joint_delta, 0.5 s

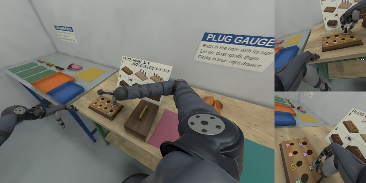R joints 61 55 -73 119 30 -82 104, 553 -226 965, 21 21 -96, 82 -56 6, 13, tips 15 28 124, 15 67 125, 6 44 64, -10 42 58, -22 41 52. L joints 69 23 -70 61 98 -59 -20, 637 48 944, -24 -23 -94, -62 78 -3, 96, tips 15 12 123, 21 -106 124, 4 -106 125, -13 -107 122, -28 -104 102. Torso joints 732. Base. Head -41 41. Camera 113 -56 1451, 56 -50 -66, -66 -75 0

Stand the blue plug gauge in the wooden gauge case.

R511501509506516487492505t500496501i500503501m500498509r500499507l500499506 B500500500
